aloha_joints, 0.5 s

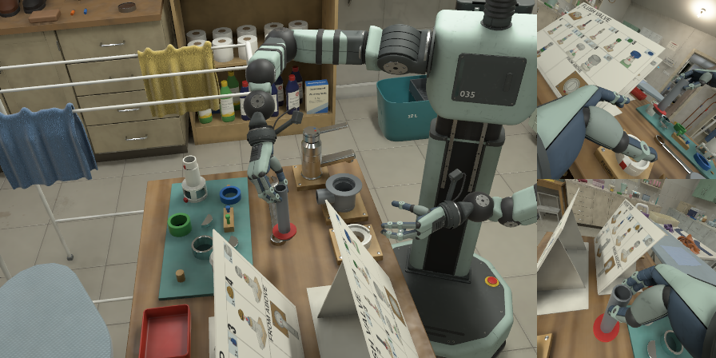R joints 145 91 43 102 50 -7 -49, 493 -408 213, 14 51 -85, 97 -25 1, 21, tips 14 22 104, 20 55 105, 5 55 105, -8 36 46. L joints 74 11 46 100 -52 26 -27, 410 -171 123, -12 -99 -9, -99 12 0, 78, tips 13 7 104, 20 -82 107, 5 -86 105, -8 -34 56. Torso joints 742. Base. Camera 1326 -134 950, -74 -26 -62, -29 95 -6
[1.296, 0.189, 0.801, 1.746, -0.900, 0.452, -0.468, 0.97, 0.013, 0.007, 0.104, 0.020, -0.082, 0.107, 0.005, -0.086, 0.105, -0.008, -0.034, 0.056, 2.534, 1.587, 0.749, 1.784, 0.881, -0.125, -0.864, 0.26, 0.014, 0.022, 0.104, 0.020, 0.055, 0.105, 0.005, 0.055, 0.105, -0.008, 0.036, 0.046, 0.742, 0.000, 0.000, 0.000]

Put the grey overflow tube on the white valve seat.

[1.296, 0.189, 0.801, 1.746, -0.900, 0.452, -0.468, 0.98, 0.013, 0.007, 0.104, 0.020, -0.085, 0.105, 0.005, -0.085, 0.105, -0.008, -0.034, 0.056, 2.530, 1.603, 0.743, 1.982, 0.895, -0.284, -0.992, 0.07, 0.016, 0.042, 0.098, 0.019, 0.044, 0.102, 0.005, 0.047, 0.102, -0.008, 0.036, 0.047, 0.742, 0.000, 0.000, 0.000]
